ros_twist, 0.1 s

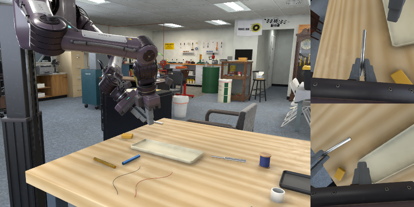R 489 -243 94, 10 27 -96, 43 -88 -21, 0. L 463 -125 76, 73 -11 -68, -57 -65 -50, 9. Camera 486 -1172 334, 2 98 -18, 100 -2 1

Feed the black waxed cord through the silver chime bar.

right_twist: {linear: {x: -0.013, y: 0.047, z: -0.001}, angular: {x: 0.07, y: 0.06, z: -0.04}}
right_gripper: {position: 0.000}
left_twist: {linear: {x: -0.024, y: -0.017, z: 0.008}, angular: {x: 0.00, y: 0.00, z: 0.00}}
left_gripper: {position: 0.000}
